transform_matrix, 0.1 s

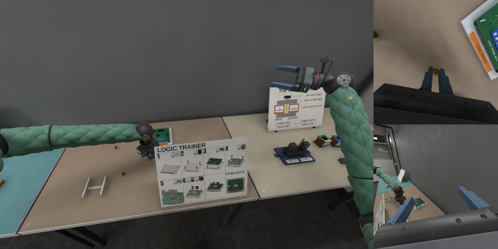R 793 -370 477, 46 89 -7, 87 -43 23, 110. L 653 229 39, 0 0 -100, 77 -64 0, 15. Base. Camera 146 2 767, 74 3 -67, 4 -100 0
right matrix: -0.176 0.870 0.460 0.793 0.168 -0.434 0.885 -0.370 0.970 0.233 -0.070 0.477; gripper: 0.110
left matrix: 0.642 0.767 -0.002 0.653 0.767 -0.642 0.000 0.229 -0.001 -0.002 -1.000 0.039; gripper: 0.015
base: 0.000 0.000 0.000

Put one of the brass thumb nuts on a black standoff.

right matrix: -0.176 0.870 0.460 0.793 0.169 -0.434 0.885 -0.369 0.970 0.234 -0.070 0.477
left matrix: 0.501 0.866 -0.003 0.695 0.866 -0.501 0.001 0.247 -0.001 -0.003 -1.000 0.057; gripper: 0.000
